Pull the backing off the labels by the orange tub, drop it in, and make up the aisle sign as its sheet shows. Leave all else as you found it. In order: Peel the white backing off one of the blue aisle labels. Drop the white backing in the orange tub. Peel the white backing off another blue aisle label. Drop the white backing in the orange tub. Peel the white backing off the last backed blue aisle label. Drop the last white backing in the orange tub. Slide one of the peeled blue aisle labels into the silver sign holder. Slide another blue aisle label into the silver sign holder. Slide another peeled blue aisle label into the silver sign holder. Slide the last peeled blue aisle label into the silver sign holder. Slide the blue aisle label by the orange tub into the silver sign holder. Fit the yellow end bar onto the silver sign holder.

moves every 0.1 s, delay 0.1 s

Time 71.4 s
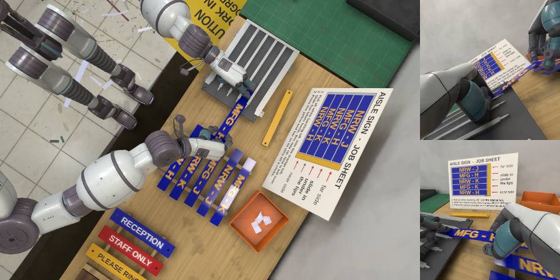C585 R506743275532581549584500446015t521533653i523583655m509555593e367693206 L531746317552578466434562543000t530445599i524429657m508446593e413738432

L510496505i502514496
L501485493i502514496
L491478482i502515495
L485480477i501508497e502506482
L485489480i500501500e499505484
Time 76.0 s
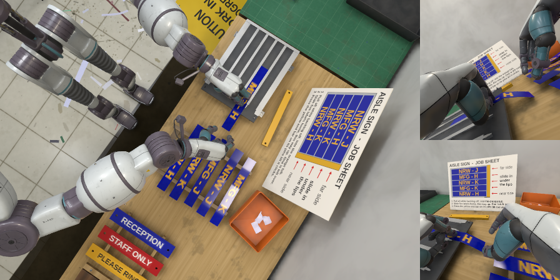C585 R505739271532581550584500446022t521528653i522588655m509555593e363689202 L525745306551579467433561542000t530446600i526439654m508446593e411741425

R464490473e460482480 L517523523i500502499
R458505474500499501500e452487483 L522522528i500506498
R455514474499499501500e449490486 L525521530i500507498
R455514474e449488488 L525521530i501510497
R455512475e449485490 L525520530503499502500i501513496
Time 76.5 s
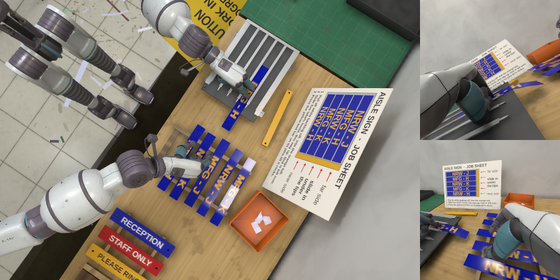C585 R483738257531581549584500446025t521527653i522590655m509555593e339682193 L531746317552578465434562542000t530445600i525430656m508446593e415736435

R458512476500500501500e452483493 L525520530i502515496
R467510481e463485495 L525521531i501512497
R480506487 L526521531i502517495
R492505494 L525521530i503519494
L526521531i503521493
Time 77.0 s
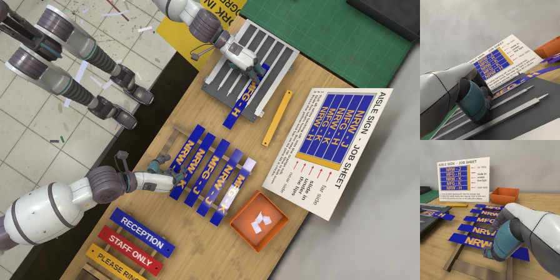C585 R464743248531582549584500446025t521527653i522590655m509555593e322676191 L540745330552578465435563542000t530445599i524431656m508446593e420730446

L526522532i504522492
L524522530i504522492
L523523530i503519493
L523523531i503523491
L524523532i504524490
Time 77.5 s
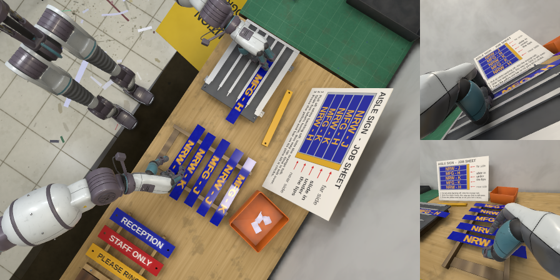C585 R464743247531582549584500446025t521527653i522590655m509555593e322676191 L548745343552577465435563542000t530445600i525433656m508446593e425722456

L524522531i505525490
L521517527i505525490
L516509521
L506495506503499503500
L495485490i504519491e508494502
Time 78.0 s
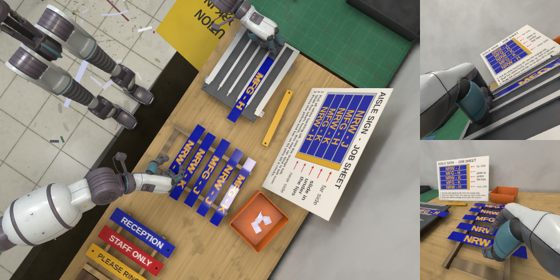C585 R465743247531582549584500446025t521527653i522590655m509555593e322676191 L556744355552579466434562542000t529446600i526442653m508446593e429714464

L483484471e501508488
L473489458i502511494e493522475
L467497453i499497501e487529467
L466500452i499493503e485530465
L469499453i498492504e486528463
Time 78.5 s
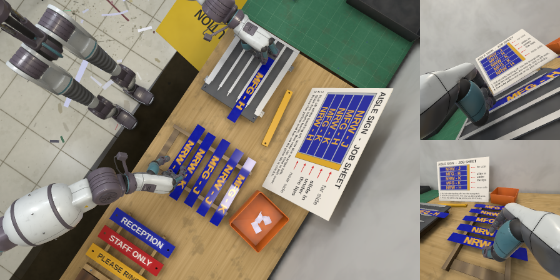C585 R465742247531582549584500446025t521527653i522590655m509555593e322675191 L545739337551580468433560543000t529446600i528450649m508446593e427724452

L468502454e485527462
L469501454e485525461
L469500455i500498501e485523462
L476501465
L483502476
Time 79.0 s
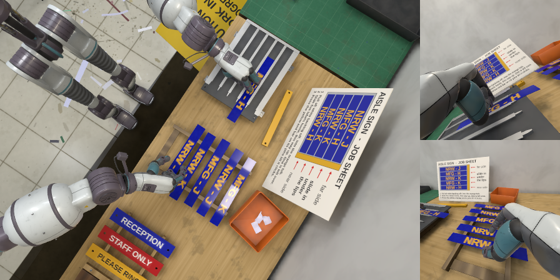C585 R465742247531582549584500446025t521527653i522590655m509555593e322675191 L530738313551580468432560543000t530446600i526440654m508446593e420737432

L492501489
L497502497
R499502501
hold
hold
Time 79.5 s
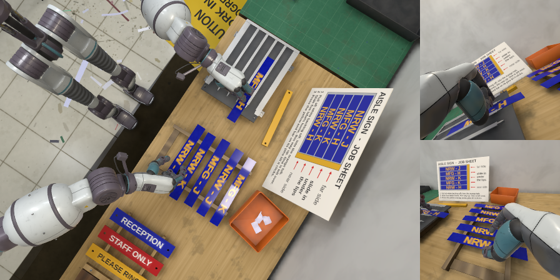C585 R465742247531582549584500446025t521527653i522590655m509555593e322675191 L527738309550580468432560543000t530446600i526440654m508446593e419738429

hold
L497508495
L496515492500500499500
L497525494
L501529501
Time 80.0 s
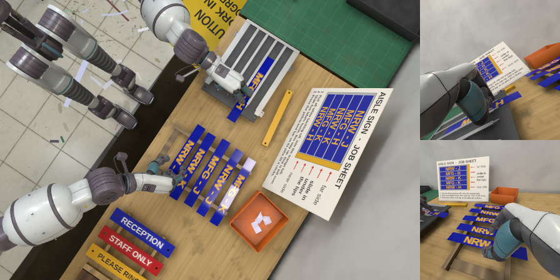C585 R465743247531582549584500446025t521527653i522590655m509555593e322675191 L526742307551580468433560543000t530446600i526440654m508446593e415740427

L506526510
L512524518
L519524525i500504499
L524522529
L524521529i501512497
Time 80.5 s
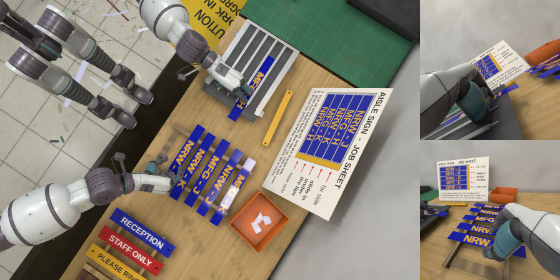C585 R464743247531582549584500446025t521527653i522590655m509555593e322675191 L528746312552578466435563542000t530445600i525431656m508446593e414738431

L525521529i501514496e514487522
L526521529i501515495
L527521530i502516495
L525521530i503517494
L526522531i503518494
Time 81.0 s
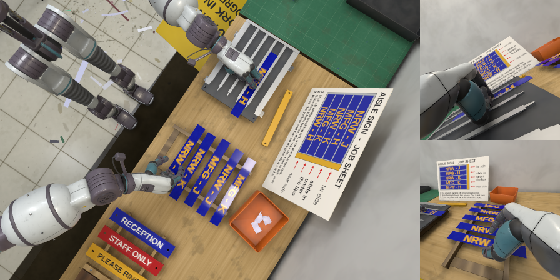C585 R464743247531582549584500446025t521527653i522590655m509555593e322676191 L537745326553577465435563542000t530445599i525432656m508446593e420730445

L526522531i503519494
L526522531i503520493
L524523530i502518494
L524524531i502518494
L524524532i503519493
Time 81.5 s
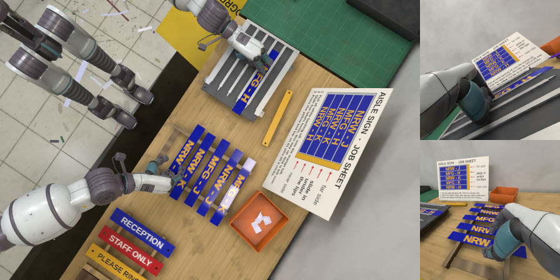C585 R464743247531582549584500446025t521527653i522590655m509555593e322675191 L546745339553577465435564542000t530445600i525435655m508446593e425723454

L525524532i504520492
L524524532503498504500i504521492
L524523531i501521492
L521516526i494523490
L517507519
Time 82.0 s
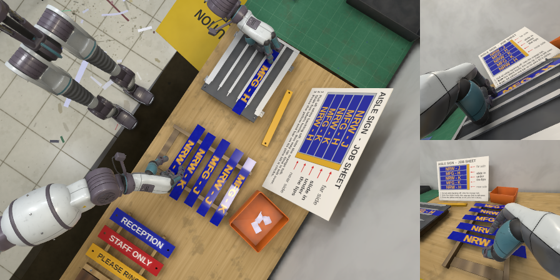C585 R464743247531582549584500446025t521527653i522590655m509555593e322675191 L553745351552578464434563542000t530445600i535433656m508446593e428717461

L505495503i503524490
L493485488e507496501
L480485470i504515493
L472489458i502508496
L467497452i499499500
